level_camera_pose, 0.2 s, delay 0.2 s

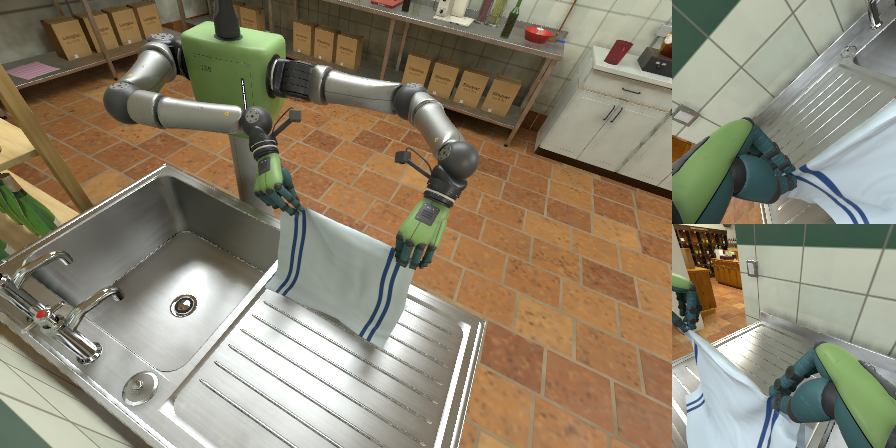R -43 521 528, 57 79 -22, -15 -16 -97, 0, tips 15 39 126, 25 48 125, 8 50 127, -10 43 56, -22 42 51. L 188 513 393, -3 99 -10, 56 9 82, 0, tips 14 -35 125, 19 -48 125, 4 -47 126, -13 -47 121, -28 -49 110. Camera 1041, 7 73 68, 100 -10 0
R489630382557579478485484403000t500500500i500500500m500500500r500500500l500500500 L547628348497599490556509582000t500500500i500500500m500500500r500500500l500500500

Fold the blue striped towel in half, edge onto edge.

R496612393561578484497482402000t502522492i496491496m497489494r500499500 L554610360497599487554512583000t503478492i501511496m499505497l501499500
